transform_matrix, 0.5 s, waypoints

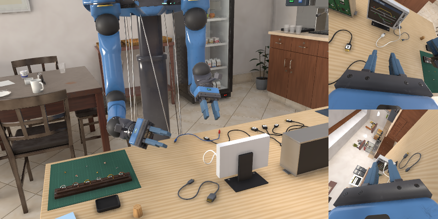R 687 -43 138, 69 72 2, 48 -44 -76, 30. L 522 167 135, 78 -3 -63, 15 -96 23, 36. Camera 1537 -132 566, -93 10 -35, 13 99 -6
right matrix: 0.539 0.481 0.691 0.687 -0.529 -0.444 0.723 -0.043 0.655 -0.756 0.015 0.138; gripper: 0.030
left matrix: 0.613 0.151 0.776 0.522 0.271 -0.962 -0.027 0.167 0.742 0.227 -0.631 0.135; gripper: 0.036

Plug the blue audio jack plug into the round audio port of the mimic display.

right matrix: 0.441 0.594 0.673 0.660 0.000 -0.750 0.661 -0.119 0.897 -0.292 -0.331 0.160
left matrix: 0.524 -0.169 0.835 0.450 -0.044 -0.984 -0.171 0.065 0.851 0.053 -0.523 0.083
